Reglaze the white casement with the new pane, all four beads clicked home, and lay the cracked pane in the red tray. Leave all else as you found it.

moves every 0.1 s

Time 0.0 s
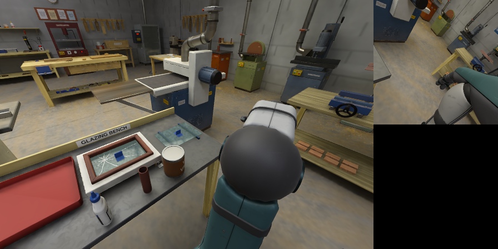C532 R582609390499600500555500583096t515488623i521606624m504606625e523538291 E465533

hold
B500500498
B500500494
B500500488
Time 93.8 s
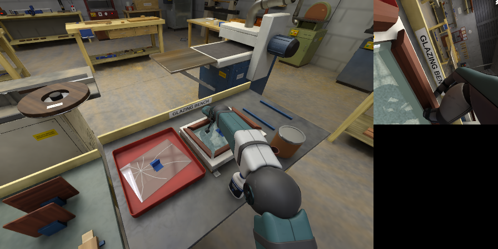C543 R533638414532587537447484583017t515525625i515570625m506545563e541577286 E559543

Rt500494500i500504500m500498508
Rm500499507
Rm500500505
hold
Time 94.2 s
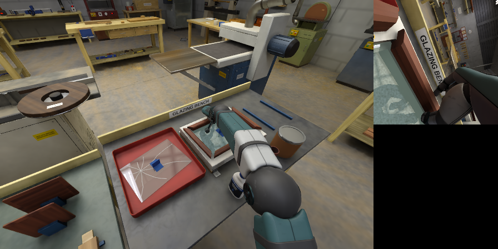C543 R533638414532587537447484583024t515519625i515574625m506543572e541577286 E559543

hold
Rm500500501
R500496500
R500491500
R498485502501500500500
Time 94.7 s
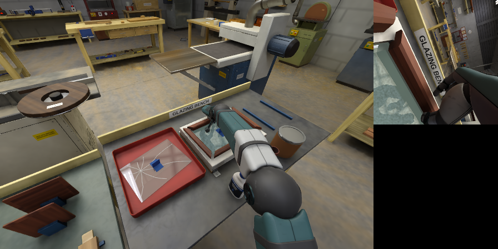C543 R533637414532587537447484583025t515519625i515574625m506543574e541576286 E559543

R495482507502499500500
R492486512503499500500
R491497514503499501500
R493506511503499501500
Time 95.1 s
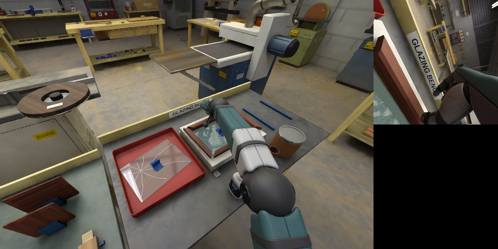C543 R530632419531586540446481582025t515519625i515574625m506543574e540580288 E559543

R497511505
R499515501t501501500
R500520501
R500523502499500500500t504500500
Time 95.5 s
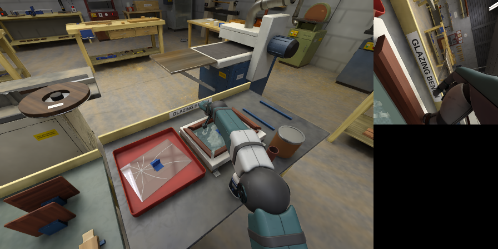C543 R529633421531585542445480581023t511521624i515574625m506543574e540582290 E559543

R499524503t506499501
R498520502t509496502
R497514502t512494503
R497505502t515491503
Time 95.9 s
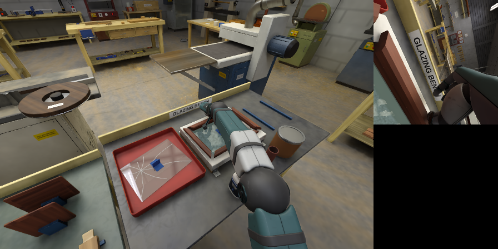C543 R530635420532585542445480581017t507526622i515574625m506543574e540582290 E559543

R497492502t516490503
R496484501t516489502
R496482499t512491501
R498486499t499499500
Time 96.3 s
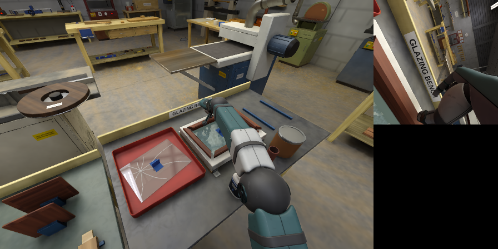C543 R529629420531585541445481581028t524515625i515574625m506543574e540581289 E559543

Rt493503499
R500499500t492504499
hold
hold
